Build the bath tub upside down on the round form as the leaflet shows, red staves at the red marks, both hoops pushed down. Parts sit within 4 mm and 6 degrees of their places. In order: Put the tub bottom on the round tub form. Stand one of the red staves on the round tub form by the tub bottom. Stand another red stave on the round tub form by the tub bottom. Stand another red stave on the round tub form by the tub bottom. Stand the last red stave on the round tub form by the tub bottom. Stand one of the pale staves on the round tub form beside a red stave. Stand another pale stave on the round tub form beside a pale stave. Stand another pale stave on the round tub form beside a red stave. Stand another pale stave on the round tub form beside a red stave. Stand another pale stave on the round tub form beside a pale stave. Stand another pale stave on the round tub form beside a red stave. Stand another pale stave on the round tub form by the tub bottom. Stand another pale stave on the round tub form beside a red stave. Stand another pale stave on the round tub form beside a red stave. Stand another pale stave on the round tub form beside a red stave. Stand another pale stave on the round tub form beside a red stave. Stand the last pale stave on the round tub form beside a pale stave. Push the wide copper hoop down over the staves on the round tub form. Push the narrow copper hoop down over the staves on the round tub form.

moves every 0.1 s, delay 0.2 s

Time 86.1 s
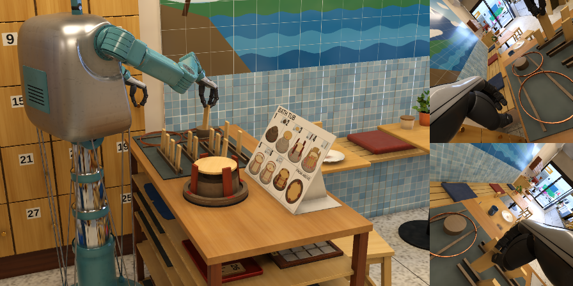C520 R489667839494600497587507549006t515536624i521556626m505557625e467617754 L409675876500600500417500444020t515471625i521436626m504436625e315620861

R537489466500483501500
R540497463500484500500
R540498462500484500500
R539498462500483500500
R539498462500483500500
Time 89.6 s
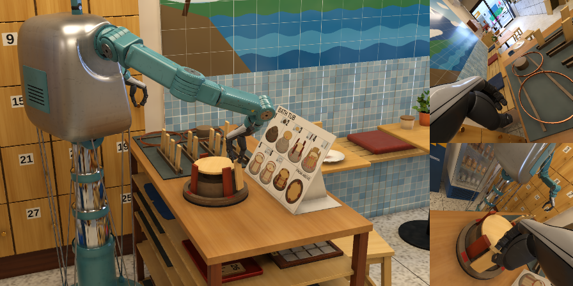C520 R515680702502600498421503561006t515536624i521556626m505557625e475604671 L409675876500600500417500444020t515471625i521436626m504436625e315620861

hold
hold
R499503502501501501500
R497505503501502503500
R496506504501502503500
R495505505
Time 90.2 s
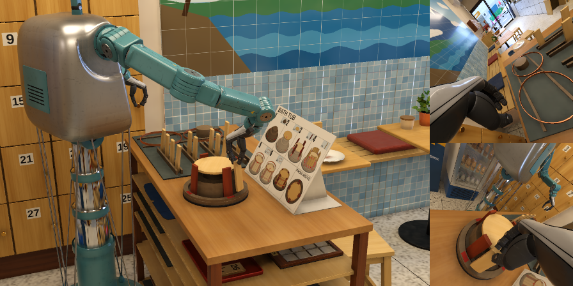C520 R515681703502600498422502562006t515536624i521556626m505557625e475605671 L409675876500600500417500444020t515471625i521436626m504436625e315620861

R495506504500501500500
R496506503
R498507502
R499507501t503515495i499488495
R500505501
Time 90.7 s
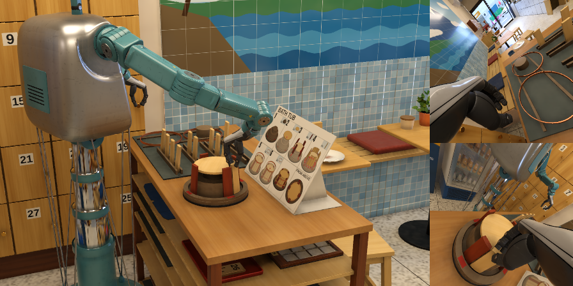C520 R512684705500600499423501564006t515536624i521556626m505557625e474607672 L409675876500600500417500444020t515471625i521436626m504436625e315620861

R500503500
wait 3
Rt501508498i500494498m500497499
Rt500501500i500499500m500499500
Rt500499500i500501500m500501500
Rt500499500i500502500m500502500
Rt500498500i500502500m500503500
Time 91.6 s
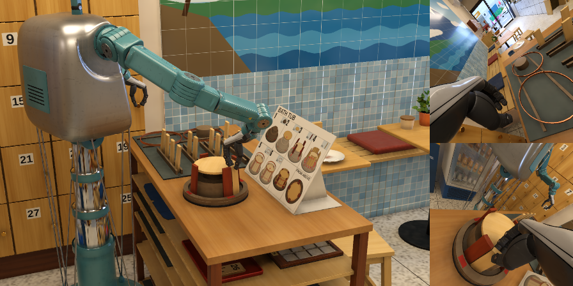C520 R512686705500600499423501564008t516534625i521557626m505558626e474608672 L409675876500600500417500444020t515471625i521436626m504436625e315620861

Rt500498500i500503500m500503500
Rt500495500i500506500m500505500
Rt500496500
hold
hold
Rt500500499i500500499
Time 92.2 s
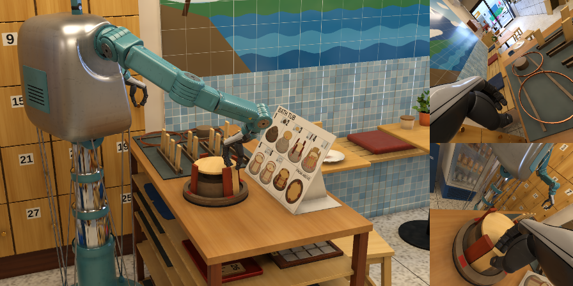C520 R512686705500600499423501564020t515529625i521564626m504564626e474608672 L409675876500600500417500444020t515471625i521436626m504436625e315620861

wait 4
R500490500t500495500i500505500m500505499
R501481502500502500500
R507476513500513500500m500504500
R514477527500525500500
R519486540499531499500
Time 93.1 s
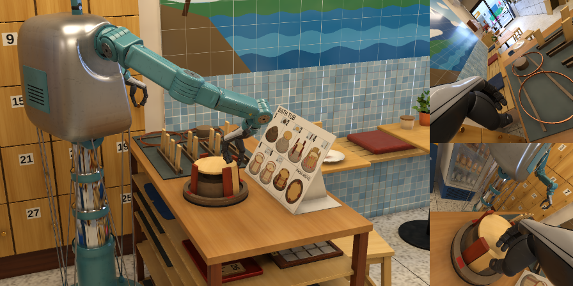C520 R513682705500600499424501564027t515526624i522568625m504568625e474606671 L409675876500600500417500444020t515471625i521436626m504436625e315620861

R523495547499534499500
R523499550500535499500
R521500551500535499500
R516501552499535499500e505504510
R511501554499535499500e506504512
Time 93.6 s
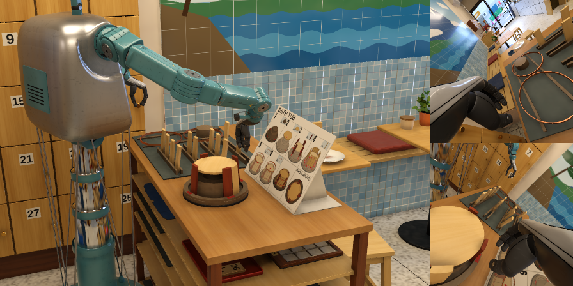C520 R524676728499600497475503597030t515524624i522569625m504570625e475606672 L409675876500600500417500444020t515471625i521436626m504436625e315620861

R505500555499534499500
R498501555499534500500
R491501553499534500500e500519519
R485501551499533499500e497526523
R478501549499534499500
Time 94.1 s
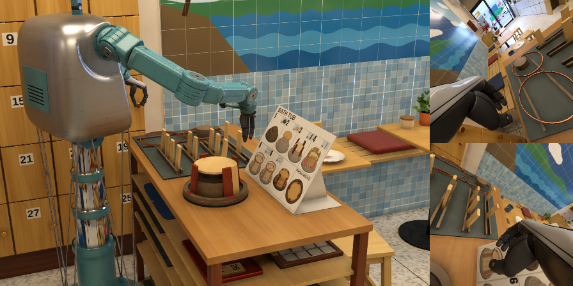C520 R526676756496600494536507593030t515524624i522569625m504570625e478610680 L409675876500600500417500444020t515471625i521436626m504436625e315620861

R473500547499535499500
R468503544499535500500
R467506539500534500500
R475513527500526500500
R486519514499516500500
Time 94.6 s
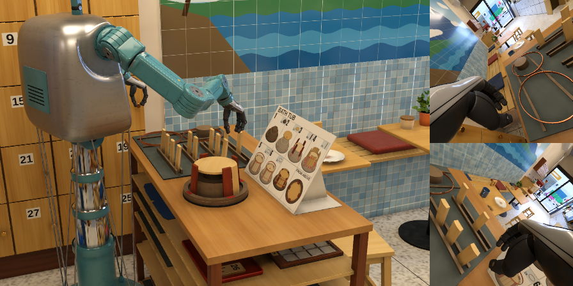C520 R513677780493600496584508554030t515524624i522569625m504570625e475625696 L409675876500600500417500444020t515471625i521436626m504436625e315620861

R494516505499508500500
R498508501
hold
R500501500
hold
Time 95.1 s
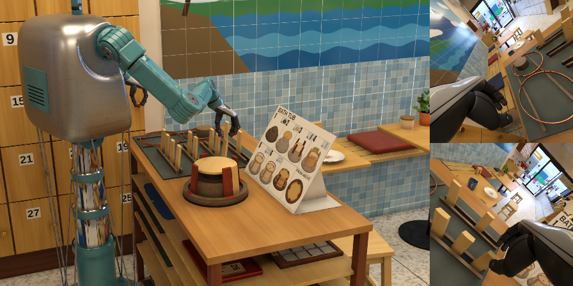C520 R507683786492600497594508534030t515524624i522569625m504570625e470633707 L409675876500600500417500444020t515471625i521436626m504436625e315620861

hold
R500505500t500501500i500499500m500498500
R501511500500501499500t500504500i500496500m500495500
R501514500
R500512500500500500500t500504500i500496500m500495500
R500507500t500503500i500496500m500495500
